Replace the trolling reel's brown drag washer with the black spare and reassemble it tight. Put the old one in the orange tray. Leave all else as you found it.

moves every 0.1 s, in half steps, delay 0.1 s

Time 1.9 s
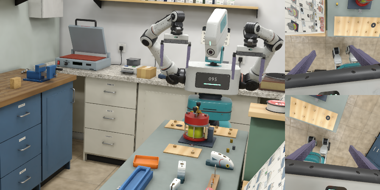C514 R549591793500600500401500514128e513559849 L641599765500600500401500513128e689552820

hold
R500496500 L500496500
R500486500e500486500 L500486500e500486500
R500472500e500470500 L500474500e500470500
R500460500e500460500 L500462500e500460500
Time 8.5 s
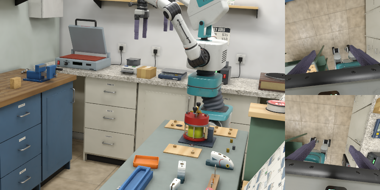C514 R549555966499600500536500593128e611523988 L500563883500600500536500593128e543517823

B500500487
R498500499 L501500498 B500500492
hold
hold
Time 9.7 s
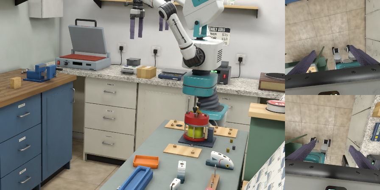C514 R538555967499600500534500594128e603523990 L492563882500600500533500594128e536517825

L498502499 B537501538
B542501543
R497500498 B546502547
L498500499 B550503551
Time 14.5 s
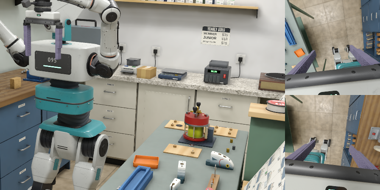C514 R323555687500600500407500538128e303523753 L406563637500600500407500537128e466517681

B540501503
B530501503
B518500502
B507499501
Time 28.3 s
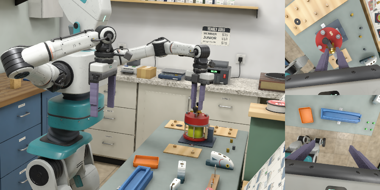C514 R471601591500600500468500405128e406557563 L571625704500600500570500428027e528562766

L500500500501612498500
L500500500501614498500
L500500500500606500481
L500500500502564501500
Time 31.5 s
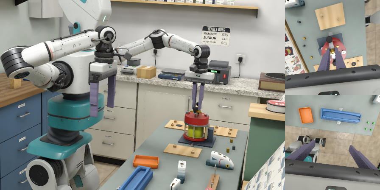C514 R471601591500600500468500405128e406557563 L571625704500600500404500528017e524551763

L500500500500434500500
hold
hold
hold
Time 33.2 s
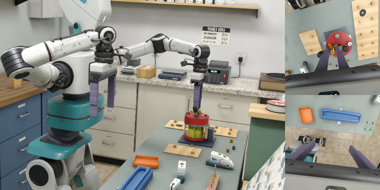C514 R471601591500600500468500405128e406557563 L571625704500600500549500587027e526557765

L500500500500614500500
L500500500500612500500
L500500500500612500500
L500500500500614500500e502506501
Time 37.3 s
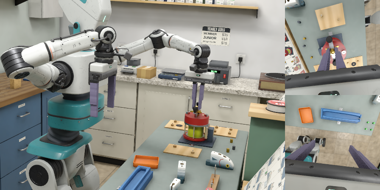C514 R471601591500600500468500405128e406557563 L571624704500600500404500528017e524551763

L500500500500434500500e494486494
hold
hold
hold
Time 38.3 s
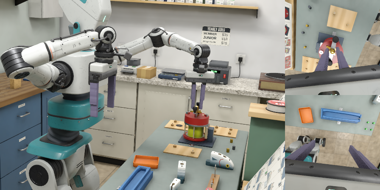C514 R471601591500600500468500405128e406557563 L571624704500600500400500503027e524549762

L500500500500612500500
L500500500500612500500
L500500500500614500500e504512505
L500500500498614499500
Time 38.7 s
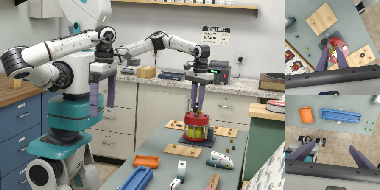C514 R471601591500600500468500405128e406557563 L571624704500600500437500578027e525553763

L500500500498612499500
L500500500500612500500
L500500500501614498500e503506499
L500500500500614500500
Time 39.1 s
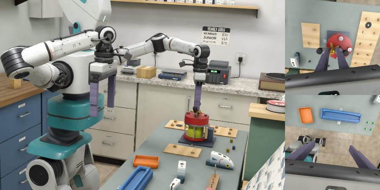C514 R471601591500600500468500405128e406557563 L571624704500600500519500598027e526556765

L500500500500614500500
L500500500500612500500
L500500500500612500500
L500500500500614500500
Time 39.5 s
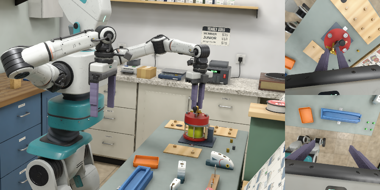C514 R471601591500600500468500405128e406557563 L571624704500600500587500549027e527559765

L500500500500614500500e503506499
L500500500500612500500
L500500500500612500500
L500502500500614500500
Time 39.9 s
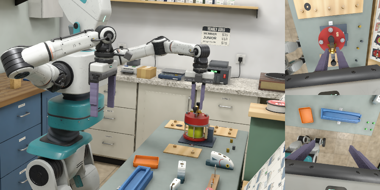C514 R471601591500600500468500405128e406557563 L571624704500600500594500465027e527561766

L500500500500614500500
L500500500500612500500e501502498
L500500500501612498500
L500500500501614498500
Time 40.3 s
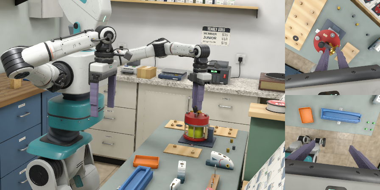C514 R471601591500600500468500405128e406557563 L571624704500600499534500406027e528563766

L500500500502606501481
L500500500502564501500
L498500499500522500500
L500500500
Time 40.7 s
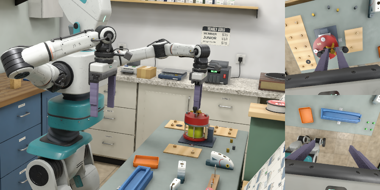C514 R471601591500600500468500405128e406557563 L571624704500600500464500407018e528565765

hold
hold
L500500500500452500500
L500500500500404500500
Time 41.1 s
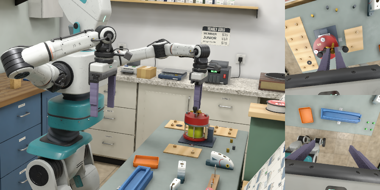C514 R471601591500600500468500405128e406557563 L571624704500600500467500406017e528565765

L500500500500388500500e496490502
L498500499500386500500
L498500499500386500500
L498500499500388500500e496486499
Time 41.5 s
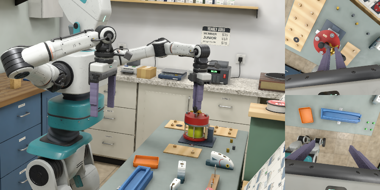C514 R471601591500600500468500405128e406557563 L571624704500600500550500413017e528563765

L498500499500388500500
L500500500500386500500
L500500500500386500500
L501500498500386500500
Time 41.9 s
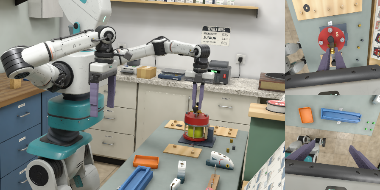C514 R471601591500600500468500405128e406557563 L571624704500600500598500482017e527561765

L501500498500388500500
L501500498500388500500e494482498
L501500498500386500500
L501500498500386500500
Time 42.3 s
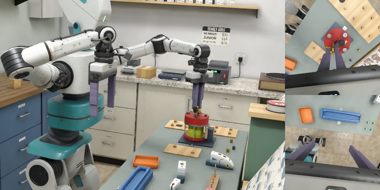C514 R471601591500600500468500405128e406557563 L571624704500600500577500563017e527558765

L501500498500386500500
L501500498500386500500
L501500498500388500500
L500500500500388500500
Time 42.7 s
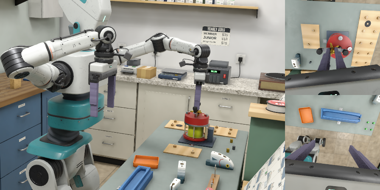C514 R471601591500600500468500405128e406557563 L571624704500600500501500600017e526556764

L500500500500386500500e493482496
L500500500500386500500
L500500500500388500500
L500500500500388500500
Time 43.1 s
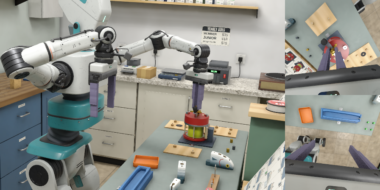C514 R471601591500600500468500405128e406557563 L571624704500600500424500565017e525553764

L500500500500386500500
L500500500500394500510
L500500500500434500500e496486492
hold
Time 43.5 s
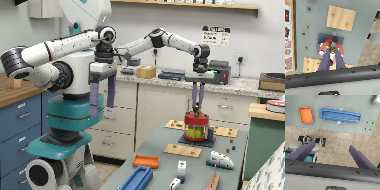C514 R471601591500600500468500405128e406557563 L571624704500600500400500497017e524550762

hold
hold
L500500500500500500500
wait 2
L500500500500548500500
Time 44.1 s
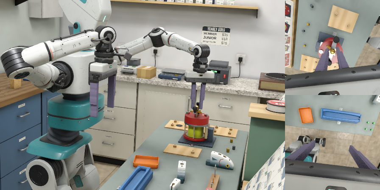C514 R471601591500600500468500405128e406557563 L571624704500600500401500488027e523549762

L500500500500596500500
L500500500500612500500
L500500500500614500500
L502500501500614500500
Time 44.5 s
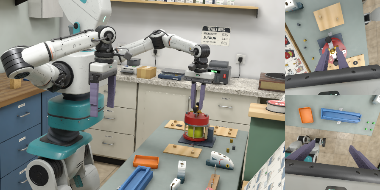C514 R471601591500600500468500405128e406557563 L571624704500600500415500553027e524551763

L502500501500614500500e503510502
L500500500500612500500
L498500499501612498500
L500500500500614500500
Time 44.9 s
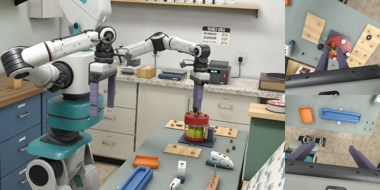C514 R471601591500600500468500405128e406557563 L571624704500600500486500599027e525554764

L500500500500614500500
L500500500500612500500
L500502500500612500500e501504503
L500500500500614500500
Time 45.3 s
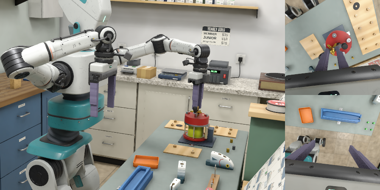C514 R471601591500600500468500405128e406557563 L571624704500600500558500581027e527558765

L500500500500614500500
L500500500500612500500
L500500500500612500500
L500500500500614500500
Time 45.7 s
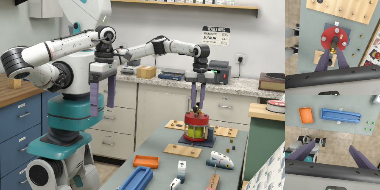C514 R471601591500600500468500405128e406557563 L571624704500600500600500497027e527560765

L500502500502614501500
L500500500500614500500e503506499
L500500500500612500500
L500500500500612500500
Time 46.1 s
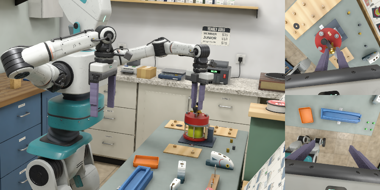C514 R471601591500600500468500405128e406557563 L571624704500600500562500421027e528562766

L500500500502614501500
L500500500500614500500
L500500500500604500481e500502500
L500500500500564500500
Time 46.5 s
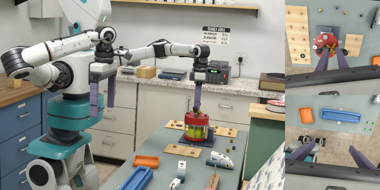C514 R471601591500600500468500405128e406557563 L571624704500600500481500402027e528565766

L500500500500522500500
L500500500
L500500500
hold
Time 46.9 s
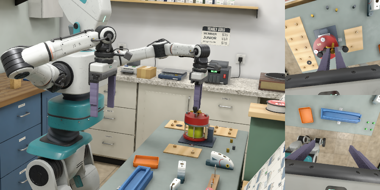C514 R471601591500600500468500405128e406557563 L571624704500600500463500407017e528564766

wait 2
L500500500500452500500
L500500500500404500500
L500500500500388500500
L500500500500388500500e498490499
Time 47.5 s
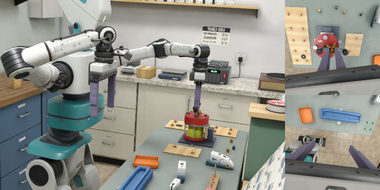C514 R471601591500600500468500405128e406557563 L571624704500600500498500400017e528564766

L500500500500388500500
L500500500500386500500
L500500500500386500500
L500500500500386500500e497486498
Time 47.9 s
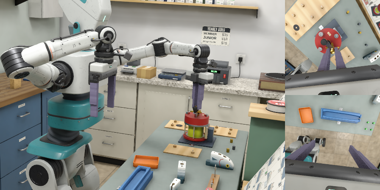C514 R471601591500600500468500405128e406557563 L571624704500600500567500426017e528562765

L500500500500386500500
L500500500500388500500
L500500500500388500500
L500500500500386500500e495486497
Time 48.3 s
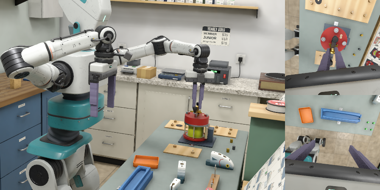C514 R471601591500600500468500405128e406557563 L571624704500600500599500515017e527560765

L501500498500386500500
L501500498500388500500
L500500500498388499500
L500500500498386499500
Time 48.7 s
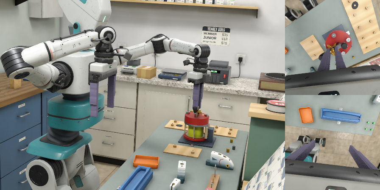C514 R471601591500600500468500405128e406557563 L571624704500600500553500585017e526557764

L500500500500386500500e495482497
L500500500500386500500
L500500500500386500500
L500500500500388500500
